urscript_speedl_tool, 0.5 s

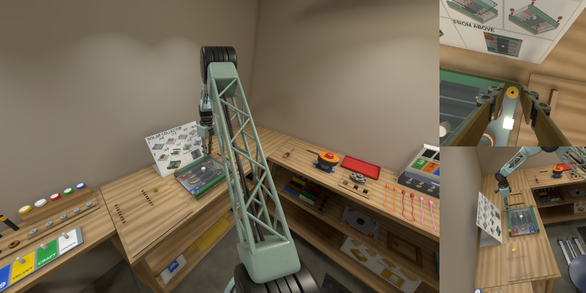R -93 670 977, 0 100 0, 67 0 74, 36. Base. Camera 759, 0 53 85, 100 0 0

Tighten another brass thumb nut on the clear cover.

speedl(in_tool([0.000, 0.000, 0.000, 0.00, 0.00, -1.51]), a=5)
rq_move(203)
set_base([0.000, 0.000, 0.000])
